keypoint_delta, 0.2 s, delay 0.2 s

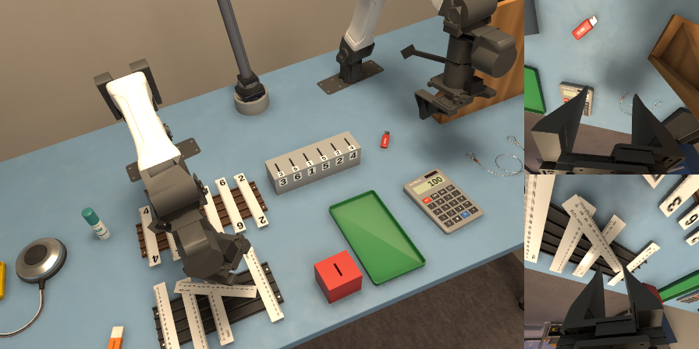R -187 712 381, 25 97 -6, 38 -4 93, 34. L 311 664 731, 2 99 -11, 89 3 45, 75. Camera 781, -10 75 65, 99 13 0

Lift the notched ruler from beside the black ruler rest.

R497526488529493502507495509
